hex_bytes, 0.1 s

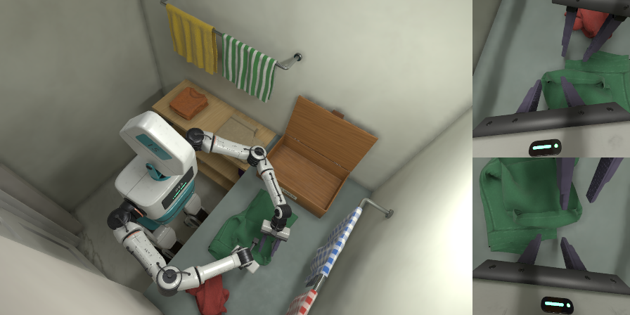R 113 1424 262, 10 99 11, 74 0 -67, 51. L 213 1410 311, -19 86 -47, -94 -3 33, 51. Base. Camera 2303, 4 86 51, 100 -5 0

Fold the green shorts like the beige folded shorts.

80E7FC8388148197469917F87B284B7B583E8A39A8800800800
